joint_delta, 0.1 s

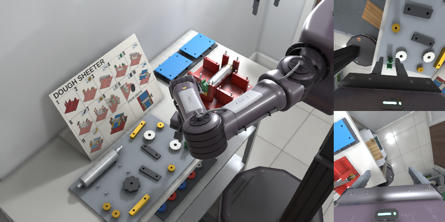R joints 128 65 -136 105 -76 12 -36, 445 -375 218, 0 0 -100, -33 -94 1, 110. L joints 94 80 -121 123 -66 -14 52, 327 331 86, 0 0 -100, 98 21 0, 34. Torso joints 840. Base. Camera -117 969 1206, 41 -48 -77, -77 -64 0

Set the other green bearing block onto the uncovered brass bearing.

L489450511504505500545500 B500500500
